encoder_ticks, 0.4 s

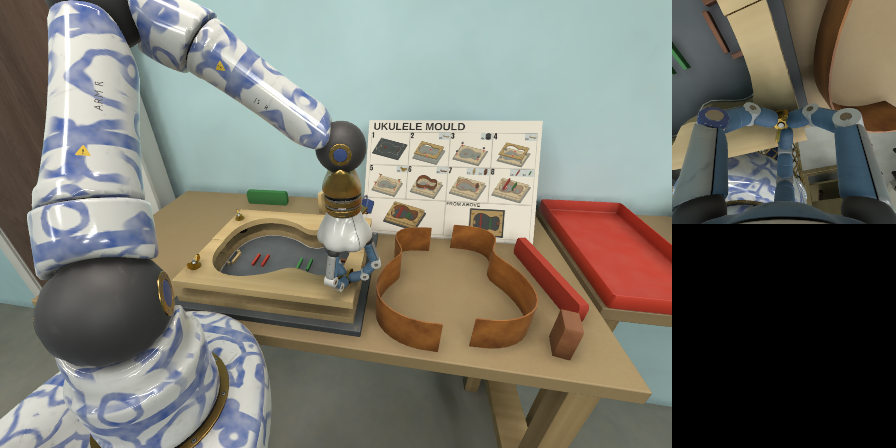R joints -30 36 -79 132 47 51 58, 323 -189 73, -1 -1 -100, -74 -67 1, 10, tips 0 -16 132, 10 5 132, -9 7 132. Torso joints 500. Base. Camera -117 -280 463, 84 20 -51, 21 -98 -4
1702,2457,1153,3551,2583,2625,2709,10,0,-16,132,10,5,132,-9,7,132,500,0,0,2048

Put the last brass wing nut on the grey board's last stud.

1679,2575,1078,3549,2685,2727,3170,0,0,-9,127,4,1,128,-4,-1,126,500,0,0,2048
